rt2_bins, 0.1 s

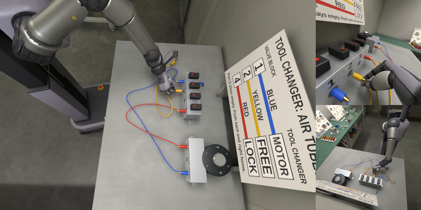R 530 -312 48, 56 -15 -82, -27 -96 0, 0, tips 11 34 105, 13 47 106, 6 36 59, -9 34 53. Base. Camera 342 -598 705, 14 33 -93, 97 -25 5

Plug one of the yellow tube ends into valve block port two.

0 130 128 128 128 128 128 255 128 128 128 128 128 128 128 128 128 128 128 128 128 128 128
